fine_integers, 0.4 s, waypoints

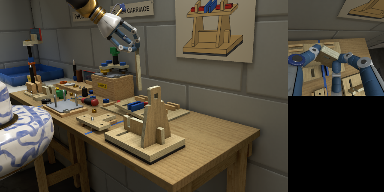R 561 56 252, 64 -34 -69, -48 -88 0, 24, tips 0 -42 153, 8 6 144, -7 5 143. Base. Camera 35 -722 331, 56 78 -27, 81 -59 -5
56111,5608,25179,26364,-6673,11387,2363,0,-4181,15290,756,555,14423,-654,505,14340,0,0,0

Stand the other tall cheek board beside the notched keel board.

48523,-1740,27069,23001,-11807,9901,919,0,-3266,15182,507,153,14188,-367,75,14088,-4,1,1
